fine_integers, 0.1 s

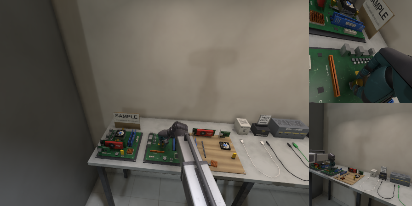R 737 128 46, 0 0 -100, 77 63 0, 0, tips 13 35 122, 17 60 122, 7 32 70, -8 29 64, -17 31 57. Base. Camera 44 173 782, 85 1 -52, 2 -100 0
73692,12848,4592,-13453,-28387,-29,0,1312,3512,12163,1711,5979,12192,717,3238,7010,-783,2863,6435,-1705,3069,5664,0,0,0

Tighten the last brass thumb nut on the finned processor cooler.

73776,12732,4603,-14528,-27909,-44,55,2467,7219,10010,2314,2462,10487,716,3240,7044,-807,2893,6305,-1653,3079,5771,-4,0,3
